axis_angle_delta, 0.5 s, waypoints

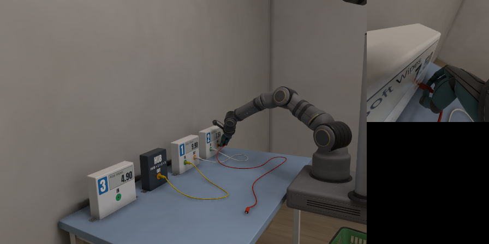R 644 -227 38, 42 18 -89, 6 -98 -17, 1, tips 14 29 89, 16 47 91, 6 38 53. Base. Camera -98 1203 489, 56 -81 -18, -83 -56 -5

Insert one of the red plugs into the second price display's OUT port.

position: 1.3 0.6 0.1; rotation: 0.05 0.17 -0.98 4.8; gripper: 0.0; thumb: 0.3 1.7 -0.9; index: 0.3 -1.6 -1.1; middle: 0.0 0.0 0.0
base: 0.0 0.0 0.0
